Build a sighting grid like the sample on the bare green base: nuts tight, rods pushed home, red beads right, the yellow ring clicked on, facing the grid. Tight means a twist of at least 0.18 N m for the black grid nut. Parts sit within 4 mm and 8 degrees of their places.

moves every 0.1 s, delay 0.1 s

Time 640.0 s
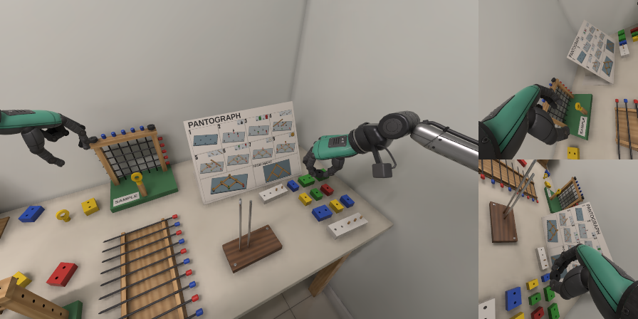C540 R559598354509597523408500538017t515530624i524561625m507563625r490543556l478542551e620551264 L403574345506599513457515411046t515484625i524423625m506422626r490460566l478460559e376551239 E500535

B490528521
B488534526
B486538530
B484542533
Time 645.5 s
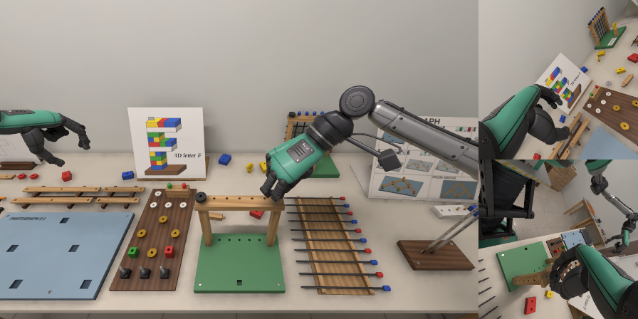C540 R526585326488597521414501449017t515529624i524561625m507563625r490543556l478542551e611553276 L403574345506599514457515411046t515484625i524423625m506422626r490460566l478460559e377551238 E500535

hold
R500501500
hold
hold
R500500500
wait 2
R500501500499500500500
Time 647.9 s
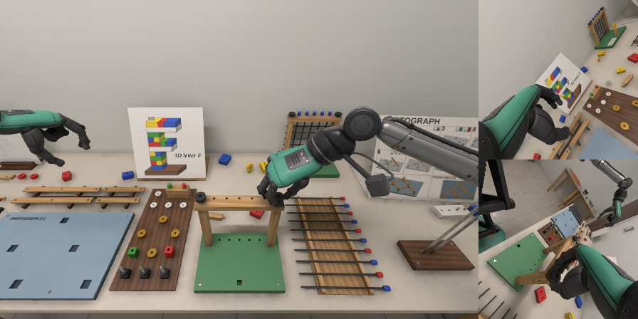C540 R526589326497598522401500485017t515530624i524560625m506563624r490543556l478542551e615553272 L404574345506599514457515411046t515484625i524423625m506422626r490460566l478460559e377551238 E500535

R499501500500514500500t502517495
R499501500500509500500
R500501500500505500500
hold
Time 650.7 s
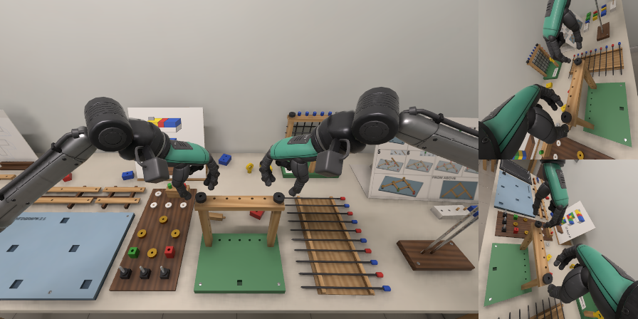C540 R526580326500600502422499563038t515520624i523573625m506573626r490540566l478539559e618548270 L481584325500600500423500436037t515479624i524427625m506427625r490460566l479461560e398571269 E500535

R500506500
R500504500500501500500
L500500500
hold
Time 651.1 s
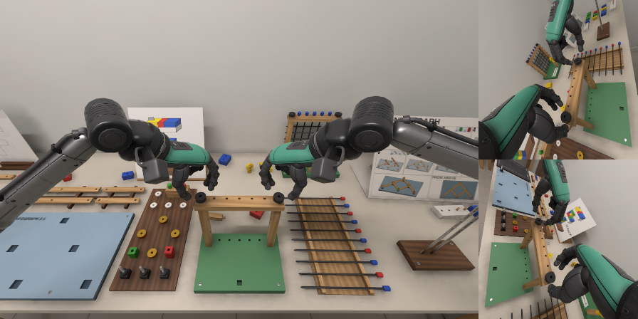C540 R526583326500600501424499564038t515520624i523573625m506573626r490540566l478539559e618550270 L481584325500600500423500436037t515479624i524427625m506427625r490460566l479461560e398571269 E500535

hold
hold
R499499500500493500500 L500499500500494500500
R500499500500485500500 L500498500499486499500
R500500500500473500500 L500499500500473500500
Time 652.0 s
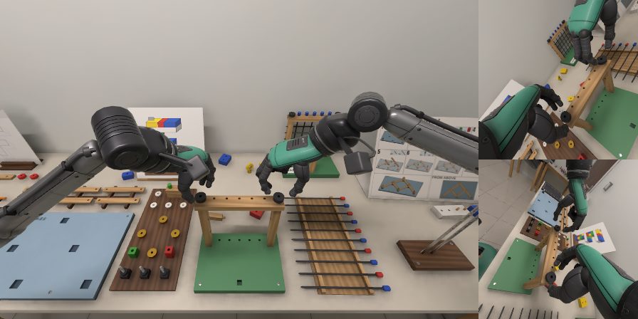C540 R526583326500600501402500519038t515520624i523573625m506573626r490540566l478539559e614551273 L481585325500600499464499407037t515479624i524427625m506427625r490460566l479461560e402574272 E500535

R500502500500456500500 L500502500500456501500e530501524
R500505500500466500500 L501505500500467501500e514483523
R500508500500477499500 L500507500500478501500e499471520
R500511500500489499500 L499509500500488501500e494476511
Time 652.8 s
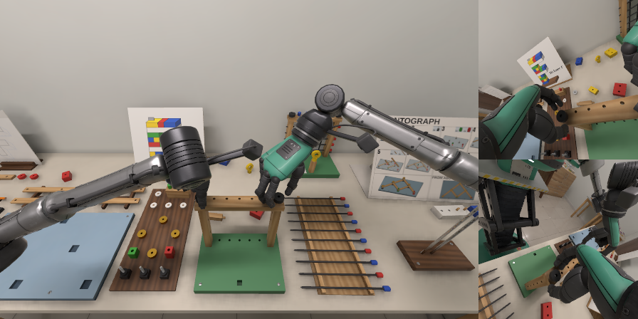C540 R526589326500600501413501450038t515520624i523573625m506573626r490540566l478539559e603555284 L481590326500600499534500406037t515479624i524427625m506427625r490460566l479461560e410567283 E500535

hold
hold
hold
R500500500500501501500t500503500i500498500m500497500 L500499499500502500500t500498500i499503500m500502500
R500500501500503501500t500509500i500493500m500491500 L500499499500503500500t500492500i499509500m500508500e495493500
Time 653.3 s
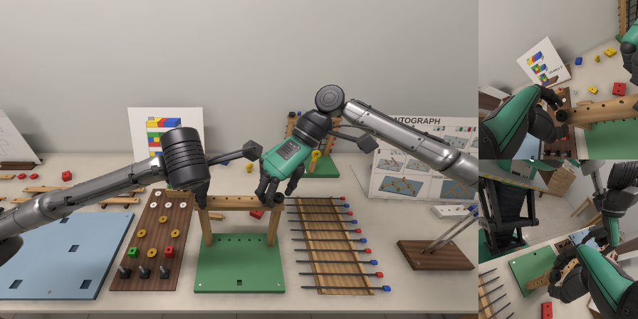C540 R526589326500600501413501450038t515520624i523573625m506573626r490540566l478539559e603554284 L481590325500600499533499406037t515479624i524427625m506427625r490460566l479461560e409565284 E500535

R500500501500504500500t500506500i500494501m500495500 L500499499500503500500t500499500i500501500m500501500e494489501
R499499500501504500500t501506499i500498500m500497499r500500499 L500499500500504500500t500492499i500503499m500503499r500500499l500500499e494490500
R499500499500507500500t500501500i500499500m500497500r500500501 L500499500500507500500t500498500i500503500m500503500r500501500l500501500e492494497
R500500500500512500500t500504500i500494500m500495500r500500501 L500500500500512500500t500497500r500501500
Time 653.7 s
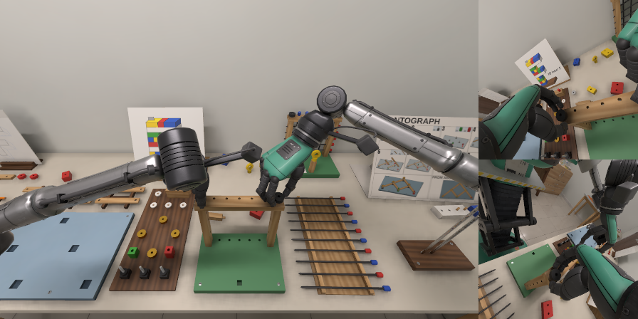C540 R526589326500600501411500454026t515527624i523568626m506567625r490540566l478539559e604555283 L481590325500600499529500404029t515475624i524431625m506431625r490460566l479461559e407562284 E500535

R501500500500521500500i500495500r500500501 L500500500500521500500t500498501r500500501l500500501
R500499499500528500500i500495500 L500500500500529499500t500497500i500504500m500504500
R500500499500536500500t501507498i500498498m500496498r500500499 L500500499500536499500t500499500i500502500m500501500
R500500499500541500500t502514496i499494498m499493497r500500497l501500497 L499500499500541500500t500492498i500505499m500504499r500499498l501500498
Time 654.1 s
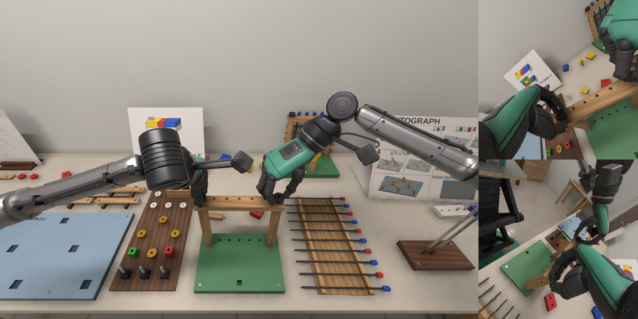C540 R526589326500600501402500480020t514529625i524564626m506563626r490540566l478539559e609554278 L481590325500600499502499400021t515471625i524435626m506435625r490460566l478461560e400560279 E500535

R500500499500543501500t503517495i499493498m499492497 L499500500500544500500t501484495i499507497m500507497r500500497
R500500499500543501500t503517495i499492498m499492497r500500497 L499500501500544499500t501481494i499509497m500509497l501499497
R500500499500543500500i499491498r500500497l501500498e510492489 L500500501500544499500m500508496r500500497l501500497
R500500499500543500500t503517495i498490497m500492497r500500497l501500498 L500500501500544499500t500482494i499509497m500510496r500500497
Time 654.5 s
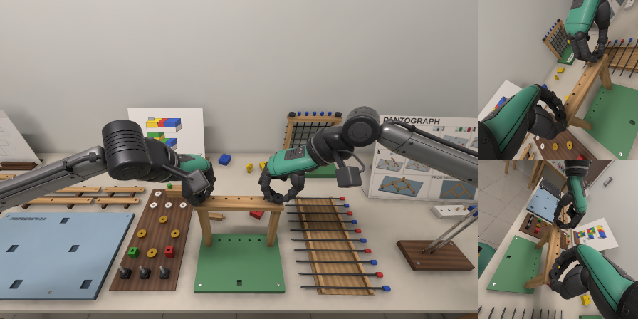C540 R526589326500600501407500538016t514531624i524564625m506561625r490540564l479539557e616553270 L481590325499600499446499416017t516469624i524438625m506436625r490460564l479461558e391557270 E500535

R500500500500544500500t503515495i498491497r500500497l500500498 L500500501500544499500r500500497l500500498
R499500501500544500500t503514496m500494498r500500497l500500498 L500499500500544499500r500500497l500500498
R499500501500544500500t503512496i499493498m500496498l500500498 L500499500500544500500
R499500500500544500500t503512497m500497499r500501497l500501498 L500499500500544500500i498508498m499509497r500499497l500499498
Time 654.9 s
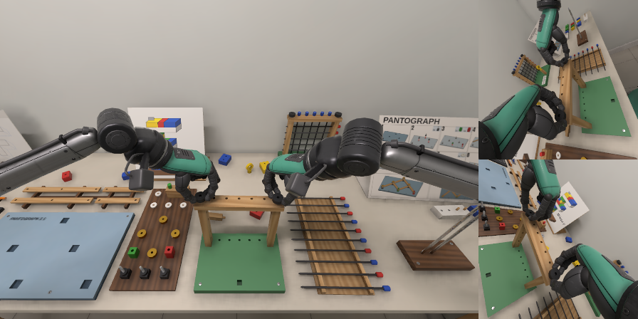C540 R526589326500600501446499584016t514531624i524564625m506560625r490540560l479540554e617552270 L481590325500600499407500463017t516469624i524439625m507437625r490460561l479461555e391556270 E500535

R500500500500544500500t503511497i499494499l500501498 L500500500500544500500
R500499500500543500500e470508528 L501500500500543500500
R499499500500536499500t503510497r500501499l500501499 L501499500500537500500t500483495r500499498l500499498
R499500500500528499500t503509498i499494498l500501499 L501499500499528500500t500484495i499507498m500508497
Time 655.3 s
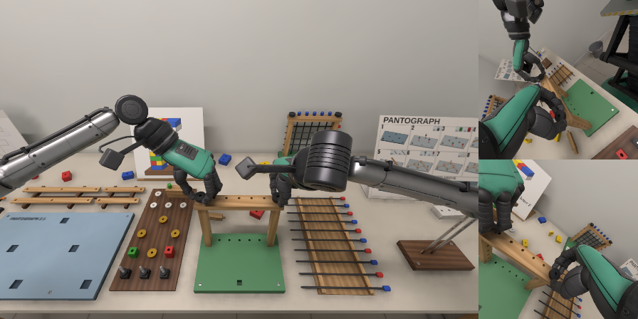C540 R526589326499600501504499600017t514531624i524564626m506561625r490541557l478541552e608556279 L481590325500600500403500523017t516469624i524439625m506437625r490459558l479460553e399558279 E500535

R499500500500516499500t503508498i499495498m501497499r500501499 L501500499499516500500t500485495i499506498m500507497
Rt503507498r499501499 Lt500486496i499505499m500506498r499499499l500499499
Rr499502499 Lt500487496i499504499m500505498
R499499499t503508498 Lt500488497r499499499
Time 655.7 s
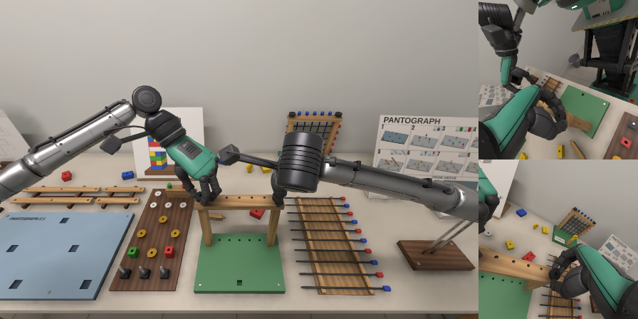C540 R526589326500600502529498596017t514531624i524564625m506561625r490542556l478542551e601558284 L481590325501600499412501548017t516470624i524439625m506437625r490458557l478459551e404558283 E500535

Rt503510497i498494498m500496498 Lt499488497
R499499499499499500500t502509498i499495499 L501500500501499501500t499491498i500503499m500504499
R499499500499494500500t501503500i500498500m500499500 L500499500501494501500t500497500i500501500m500501500
R499499500498487500500t500499500i501500500m500501500r500499500 L500499500500487500500t500500499i500499500m500499500
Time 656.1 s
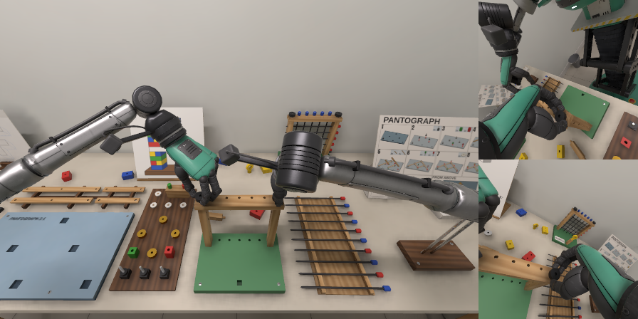C540 R526589326500600502529498596017t514531624i524564625m506562625r490543556l478542551e601558284 L481590325501600499412501547018t516471624i523439625m506437625r489457556l478458551e404558283 E500535

R499500500498473499500t500498500i500501500 L500500499500472500500t500501500i500498500m500498500
R500500499499459500500t500498500i500502500m500502500 L500501499500459501500i500497500m500498500
R501500499500452500500t500498500i500503500m500503500e534486470 L500500499500452500500t500502500i500497500m500497500
R501500498500450501500t500495500i500506500m500507500r500500501l500499501 L500499499500451500500t500505500i500493500m500495500r500501502l500501501
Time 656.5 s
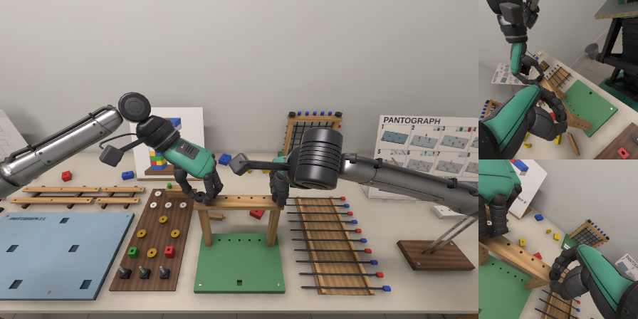C540 R526589326501600500494500600021t514528624i524566626m506563625r490542556l478542551e609556278 L481590325500600499401500513022t515473624i524437625m507435625r489457556l478458551e398558277 E500535

R501500499500450501500t501494500m500508500r500498503 L500499499500450500500t500506500i500493500m500494500r500501504l501503503
R500500500500451501500r500499506l501498505 L500500500500450500500t500504500i500494500l501502505
R500500501500451501500l501499504 L500500500500450499500r500501506l501501503
R501499502500451501500r500500503l501498504 L500500500500450500500l500500502
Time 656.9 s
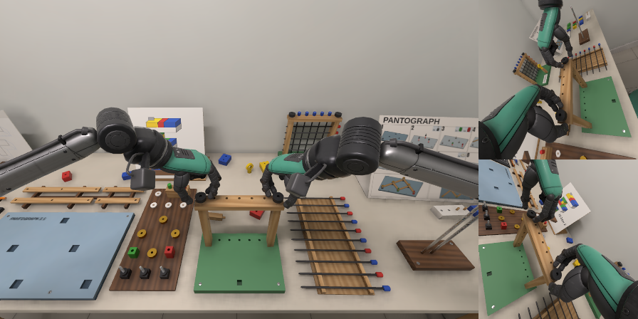C540 R526589326501600501431500573033t515523624i524571626m506571625r490540559l478540553e617551270 L481590326500600499416499446034t515478624i524429625m507429625r490459559l478460553e390556269 E500535

R501499502500450501500r500500502l500500504 L500499500500450500500r500500504l500500503
R500500501500450501500r500500502 L501499500500450500500r500500502e520508522
R499500500500450500500r500500502 L501500500500450500500r500500502l500500503
R500499501500452500500r500500502l501500501 L500499500500451501500
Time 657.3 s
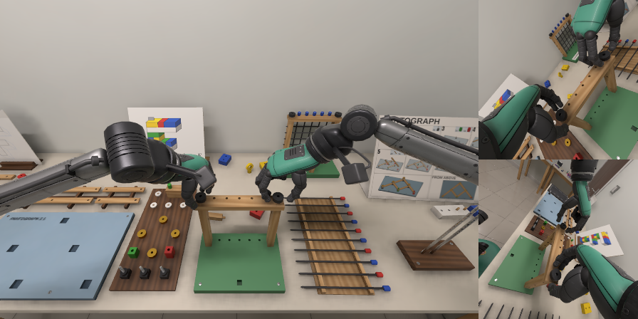C540 R526589326500600501401500512035t515522624i524571626m506572626r490541563l478539558e614553273 L481590325501600499470499405035t515478624i524428625m507429625r490459564l478460557e394558273 E500535

R500499501500459500500r500500502e475501524 L500499500500458501500r500500502l501500501
R500500500500469500500 L500500500500468501500l501500501e527502521
R500500499500482500500 L500500499499482501500
hold
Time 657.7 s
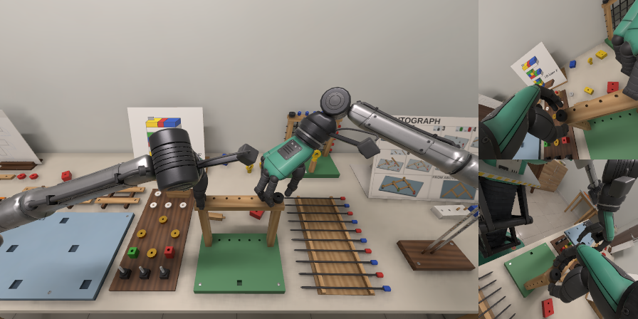C540 R526589326499600501411500455035t515522624i524572626m506572626r490541565l479539559e605554282 L481590325501600500528499404035t515478624i524428625m507429625r490459566l478460559e406562283 E500535

R500499500
L500499500500500501500
hold
L500500500
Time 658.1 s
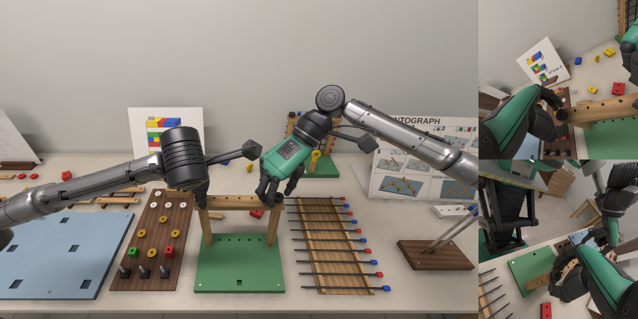C540 R526589326499600501413500450035t515522624i524572626m506572626r490541566l479539559e603554284 L481590325500600499533499406035t515478624i524428625m507429625r490459566l479460559e408561285 E500535

Rt500502500i499496500m500497500 Lt500497500i500503500m500503500
R500500500500502499500t500505500i499494500m500494500 L499500500500502500500t500495500i500505500m500505500
R499499500500504499500 L499500501500503500500t500495500i500505500m500505500
R499499500500504499500t500504500i500494500m500494500 L499501500500503501500t500495500i500505500m500505500
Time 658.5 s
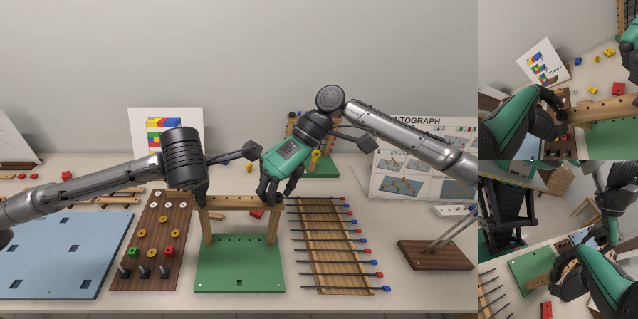C540 R526589327500600501412500452028t515525624i523567626m506568626r490541566l479539559e603554284 L481590325500600499532499405028t515475624i524432625m507432625r490459566l479460559e407561284 E500535

R500499499500504500500t500504500m500495500 L500500500500503500500t500496500i500505500m500505500
R501500499500507500500 L500500500500507500500t500496500
R500500500500512500500t500499500m500499500 L500500500500512500500t500496499i500502499m500502499r500500499
R500500500500521500500t501507498i499495498m500496498 L500500499500519500500t501488497i499505498m499504498r500500497l500500498
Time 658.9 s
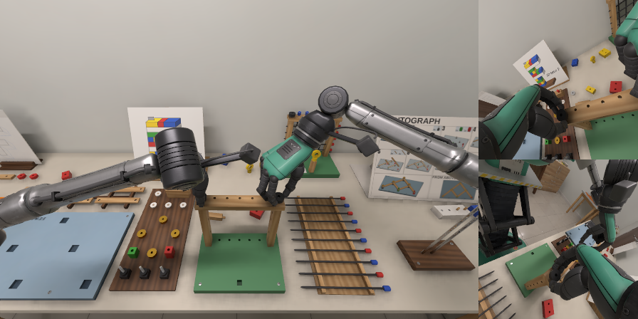C540 R526589326500600501409501459021t515527624i524563626m506563626r490541566l479539559e605554283 L481590325499600499524499403020t516472625i524436626m507437625r490459566l479460559e406561283 E500535

R500500499501528500500t502514496i499492498m500493497r500500497l500500498 L500500499500526500500t501482494i499508497m499507496
R501500499501535500500t502520494i499490497m499491496 L500499500500533499500i499509497r500500497l501500497e474489480
R500500499500539501500l501500497e522492478 L500499500500537499500t501483494i498511497m500507497r500500497
R500500499500541501500t502519494m499490496r500500497 L500499500500538499500i498512497l501499498
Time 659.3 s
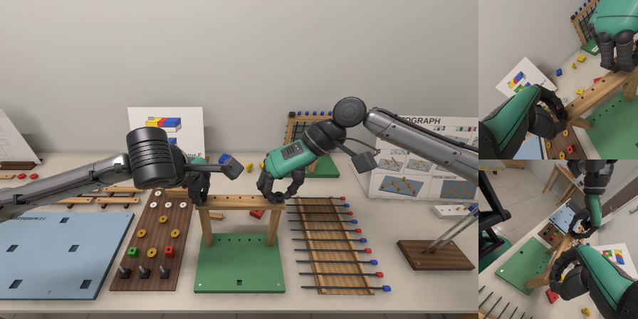C540 R526589326501600501400501500017t515529624i524561625m506562625r490541563l479539557e611553276 L481590325499600499485499401016t516468624i524435625m506439624r490459563l479460557e398558278 E500535

R500500499500541501500l501501498 L500499500500538499500m500507498r500500497l501499498
R500500499500541500500t503517495m500491497r500500497l500500498 L500500500500539499500l500500498
R500500499500541500500t504515496m500492497r500500497l500500498 L500500500500539500500m500506498r500499497l500500498
R500500500500541500500t504514497i498493498m500493498l500500498 L500500500500539500500
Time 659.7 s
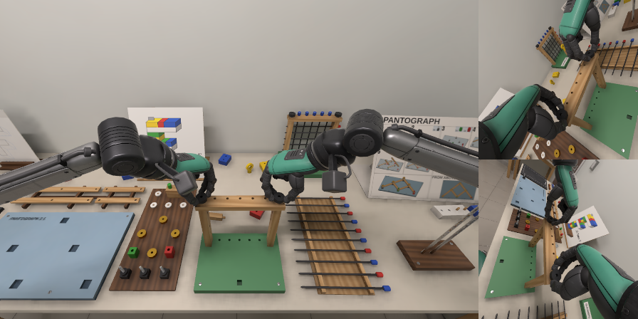C540 R526589326501600501416500555016t514530624i524561625m506562625r490540560l479540555e617550270 L481590325500600499436499423016t516469624i523436625m506440624r490459560l479460554e390555270 E500535

R500501500500542500500t504512497i498494498m500494498r500501497l500501498 L500499500500539500500t500485495i499510497m500504498r500499497l500499498
R500501501500542500500t503511497i498495498m500495498l500501498 L500500500500539499500t500486496i499509497l500499498
R500500501500542500500t502509497m500496498l500501498 L500500500500539499500m500504499r500499498
R500500501500542500500t502508498i499495499r500501499e478507524 L500500500500539500500t500487496m500504499l500499499
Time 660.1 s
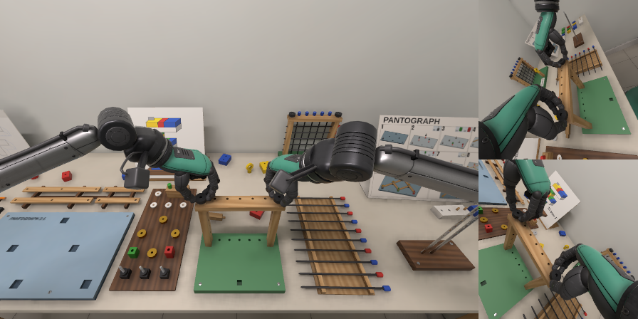C540 R526589326500600501460499592017t515529624i524561625m506562625r490541557l478541552e616552272 L481590325501600499405500467016t516469624i524436625m506439624r490458557l478459552e390554270 E500535

R500500500500541500500r500501499l500501499 L500499500500538500500i499508498r500499499
R500500500500535499500t502512497i499493498m500494498 L500499500500532500500t500489497i499507498m500502499
R500500500499526499500t502513497r499501499 L500499500500524500500t499492498i499506498m500501499
R500500500499515499500t502512497 L500499500500514500500
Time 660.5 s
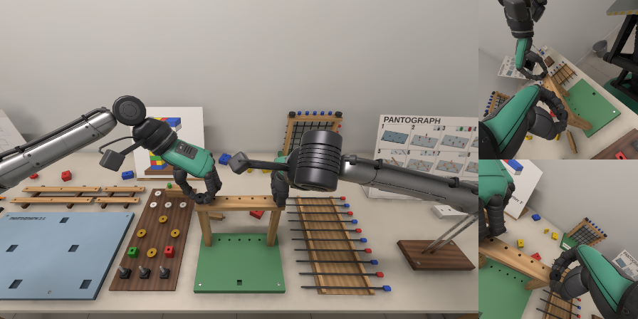C540 R526589326500600501512499599017t515529624i524561625m506562625r490542556l478542551e607555280 L481590325501600499401501515017t516469624i524436625m506439625r490457556l478458551e396556276 E500535

Ri499494498m501495498
Rt502510497i499495498 Lt500491498
Rt502510498 Lt501490497m500503499
Rt502509498m500496499
Rt502510498 Lt501489497i499507498
Rt502511497m499495498 Li499508498m500504499
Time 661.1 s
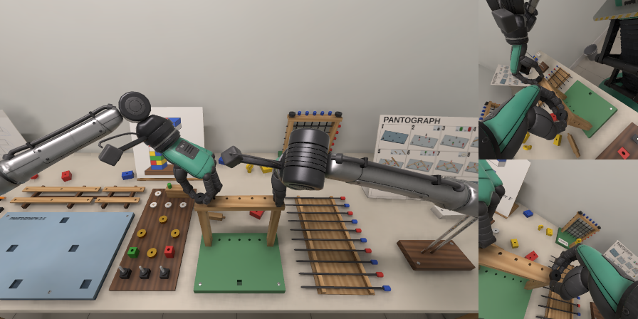C540 R526589326500600501520499598018t515529624i524561625m506562625r489543556l478542551e603556283 L481590325501600499403501523017t515469624i524436625m506439625r490457556l478458551e398557279 E500535

Lt501489497
Rt502510498m500495498 L501499500
hold
Rt502511497 Lt501490497m500503499
hold
R500500499500497500500t501505499i499497499m500498499 L500499499500497500500t500495499i499504499m500501500e497496498
R500499499500491500500t500499500i500499500m500499500 L500499499501492500500t500499500i500499500m500501500
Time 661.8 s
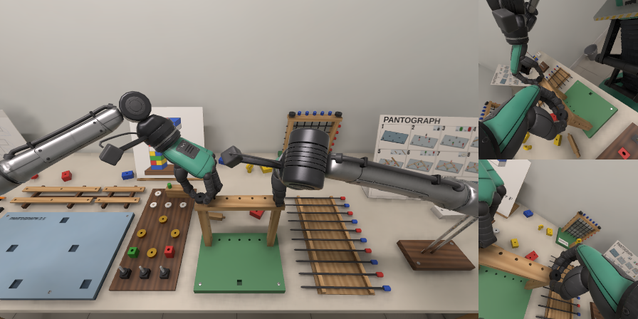C540 R526589326500600501520499598017t515529624i524561625m506562625r489543556l478542551e603556283 L481590326501600499403501523017t515470624i524436625m506439625r490457556l478458551e399557279 E500535

R500499499500481500500i500501500m500501500 L500499499501483500500t500501500m500499500
R500500499500467500500t500498500i500502500m500502500 L500500499500472500500t500501500i500498500m500498500
R500500499500457500500t500498500i500503500m500503500e530489473 L500499499500463500500t500502500i500498500m500497500
R501500499500454501500t500497500i500503500m500503500 L500499499500460500500t500502500i500497500m500497500
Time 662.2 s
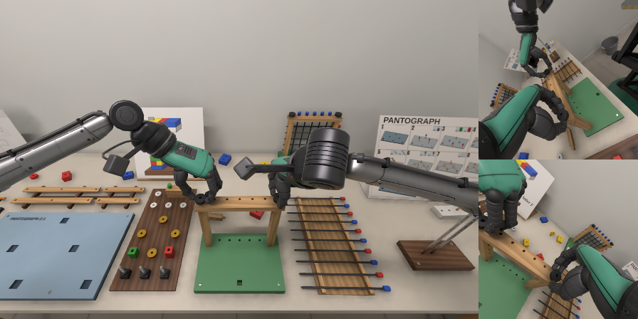C540 R526589326501600500486500599022t515527624i524563625m506564625r489543556l478542551e609554279 L481590325500600500400500493021t515472624i524434625m506437625r490457556l478458551e395556275 E500535

R501499500500454501500t500494500i500508500m500507500r500500503l501498502 L500500499500460500500t500507500i500493500m500492500r500501502l501502502
R501500500500453501500t500496500r500499504l501497503 L500500500499460500500i500495500r500502506l500501503
R500499501500453501500m500505500r500498507l500499504 L500500500500460500500t500504500l501502506
R500499502500453501500l500499503 L500500500500459500500r500501503l500500504
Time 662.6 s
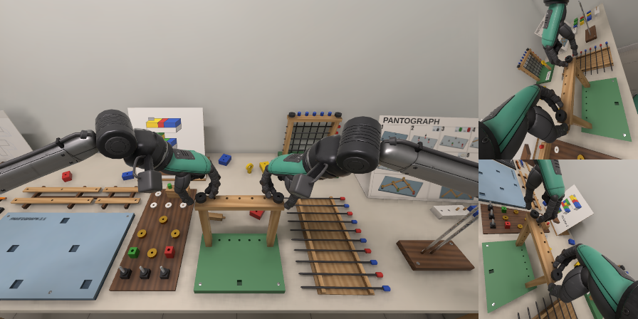C540 R526590326501600501428501570034t515522624i524570625m506571625r490542559l479539553e617551270 L481590325500600499419500441034t515478624i524428626m506430625r490459560l478459553e389554270 E500535

R500498502500453501500r500500504 L500500500500459500500m500499500r500500502l500501502
R500499501500454501500r500500502l501500502 L500499501500459500500r500500502l500500502e512504515
R500499501500454500500r500500502l501500502 L500499501500459500500i499500500
R500499501500453500500i499500500e477503525 L500500500500459501500r500500502
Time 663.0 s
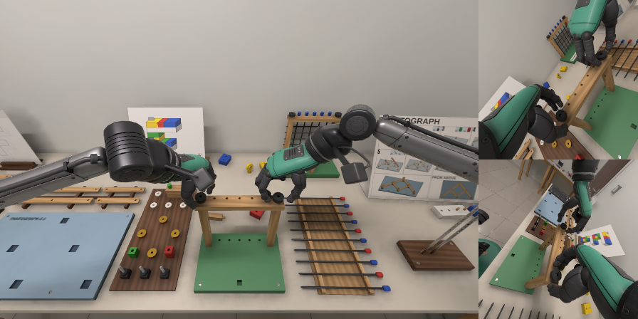C540 R526589326500600501401500512035t515521624i524571625m506572626r490541564l478539556e615551273 L481590325500600499465499406035t515478624i524428626m506428625r490460563l478460557e392555272 E500535

R499499501500457500500r500500502l500500502 L500500500500463501500r500500502l500500501
R499500500500465500500 L500499500500470501500r500500502
R500500500500477500500l500500502 L500500500500480501500
L500500499l501501501
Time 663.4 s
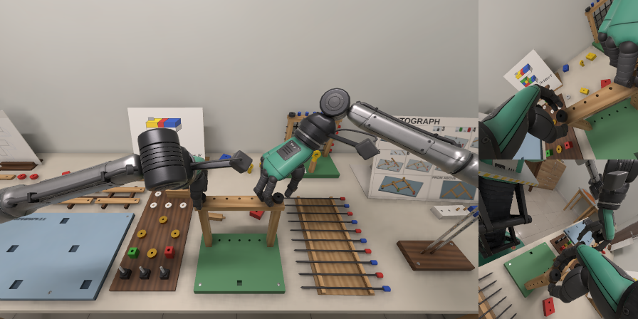C540 R525589326500600501409501458035t515521624i523571625m506572626r490541566l478539559e606553282 L481590325500600500511500401035t515478624i523428625m506428625r490460565l478460559e401558280 E500535

hold
hold
hold
R500500499500500500500t500505500i500496500m500494500 L500501500499501500500t500495500i500505500m500505500
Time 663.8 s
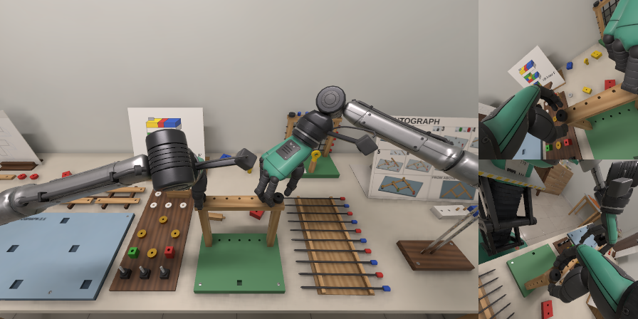C540 R526589327500600501411501454035t515521624i523571625m506572626r490541566l478539560e604553284 L481590325499600500516500401035t515478624i523428625m506428625r490460566l479461560e403559282 E500535

L500501499499502500500
R501500499500501500500t500505500i500496500m500494500 L500501499499502500500i500505500
R501500499500503500500t500504500i500496500m500495500 L500500499500503500500t500496500i500506500m500505500
R500500500500507500500t500504500i500496500 L500500500500507500500t500496500m500505500
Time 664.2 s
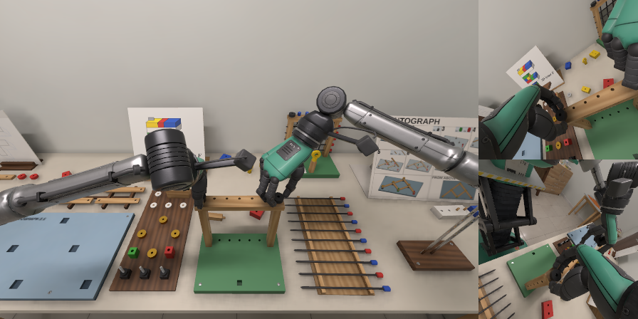C540 R526589326500600501411501454025t515526624i523567625m506566626r490541566l478539560e604553283 L481590325499600498513499401025t515473624i523433626m506433625r490460566l479461560e403559282 E500535

R500500500500512500500t500504500i500496500 L500499500500512499500t500496500
R500500499500521500500t500503499i500499500m500498499 L499499500500520499500t501497499i500502499m500500499
R500500499500529500500t501507498i500498499m500496498r500500497l501500498 L500499500500528500500t501491497i499505498m500502498r500500498l500499498
R500500499500536500500t502511496i499496498m500493497e522493480 L500499499500534500500t501484495i499508497m499506497r500500497l500500497
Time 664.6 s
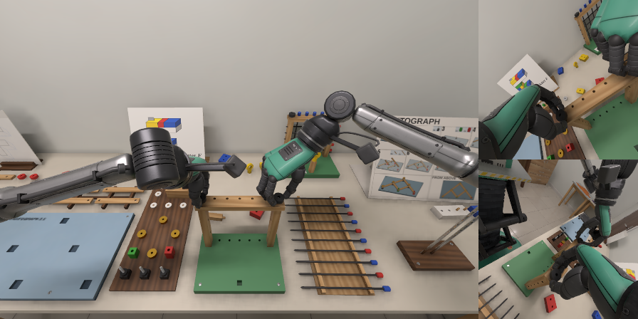C540 R526590326500600501403501475020t515529624i523565625m506564626r490541566l478539560e608553280 L481590325500600498492498400021t515472624i524436626m506436625r490460566l479461560e399558278 E500535

R500500499500539501500t502512496i499495498l501501497 L500499500500537499500t501482494i499509497m499508497l501500497e479489480
R500499499501541501500t502512496i499494498r500500497l501501497 L500499500501539499500i499510497r500500497l501500497
R499499500501542500500t502514496i499493498m499493497 L500499501501539499500t501482495r500500497
R499500500500542500500t502515496i499492498m499492497r500500497l500500498 L500499500500539499500l500500498
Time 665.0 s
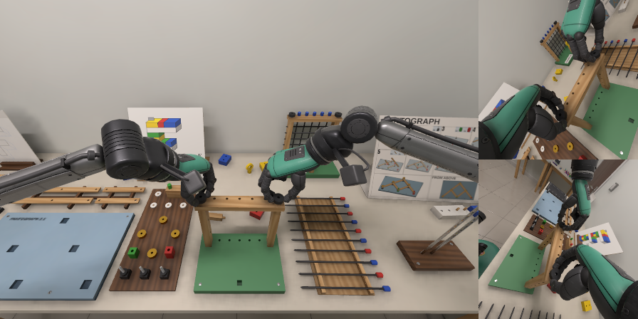C540 R526590326500600501405500530018t515531623i523564625m507562625r490541562l479540556e616550272 L481590325499600499443499418017t516470624i524437625m506438624r490460562l479461556e391554271 E500535

R499499500500542501500t502516495r500500497l500500498 L500499501500539499500r500500497l500500498
R499499500500541501500t502517495i499492498m500492497l500500498 L500499501500540499500
R500499500500541500500t503518495i499492498r500501497l500501498 L501499500500540499500t500483494i498510497r500499497l500499498
R500499500500542500500 L501499500500539500500
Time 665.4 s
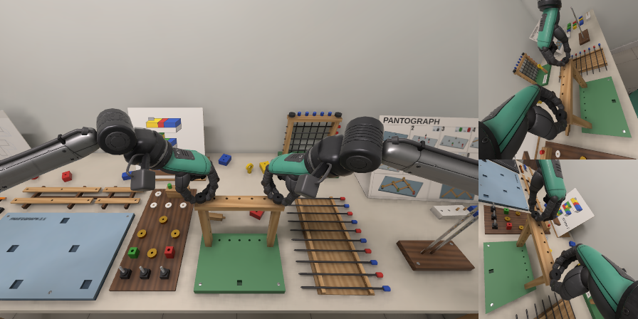C540 R526590326500600501437499577017t514530623i523563625m506562625r490541559l479540553e618549269 L481590325500600499408500460017t516470624i524437625m506438624r491460559l479461554e390553270 E500535

R499499500500542499500 L501499500501539500500
R499499500500541499500r500501498l500501498 L500499500501539500500r499499498l500499499
R499499500500540499500t503516495e473507528 L500499499500539500500e520502521
R499499500500534499500 L501499499500533500500
